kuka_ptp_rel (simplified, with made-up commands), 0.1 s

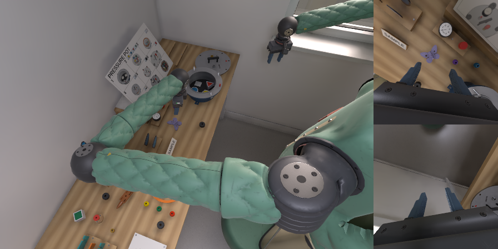R joints 87 77 -109 121 -103 71 -106, 586 -444 178, 0 1 -100, 45 89 1, 47. L joints 75 42 -98 111 65 -83 130, 701 153 143, 9 13 -99, 84 -54 1, 70. Torso joints 834. Base. Camera 125 475 1073, 42 -28 -86, -61 -79 -4

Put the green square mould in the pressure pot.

L: PTP_REL {A1 -0.42, A2 3.12, A3 0.08, A4 1.86, A5 -0.49, A6 0.71, A7 -1.84}
